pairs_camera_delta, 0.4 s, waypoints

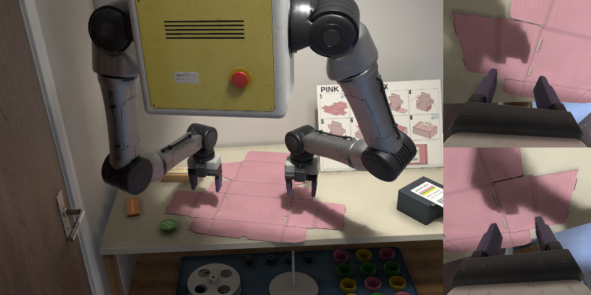R 244 129 1678, 7 87 48, 97 6 -25, 63. L -48 118 1741, 7 87 48, 97 6 -25, 69. Base. Camera 1028, -7 -87 -48

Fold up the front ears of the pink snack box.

R: position x=+2 y=+33 z=+21 rotation rx=+0.3 ry=-0.1 rz=+0.0 grip=-54 | L: position x=+1 y=+33 z=+21 rotation rx=+0.1 ry=-0.2 rz=-0.4 grip=-54 | base forward=-1 left=+0 turn_left=+0.0
